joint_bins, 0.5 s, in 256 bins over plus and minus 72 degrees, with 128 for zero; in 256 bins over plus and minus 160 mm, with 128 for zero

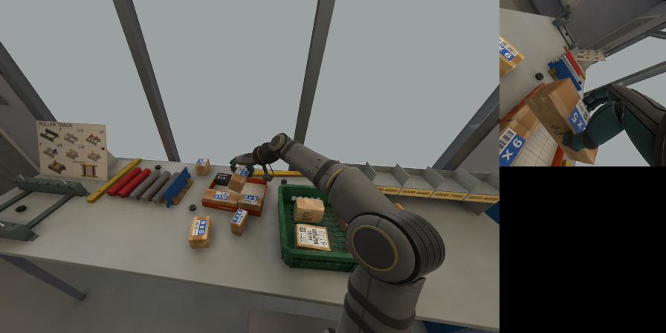R joints 20 21 48 84 26 44 -76, 519 260 1042, 30 16 -94, 17 96 22, 46, tips 13 9 104, 18 67 105, 3 68 105. Torso joints 456. Base. Camera 26 170 1443, 80 10 -60, 12 -99 0

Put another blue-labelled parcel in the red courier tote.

123 143 120 115 115 134 120 99 128 128 128 128 128 128 128 128 128 128 128 128 128
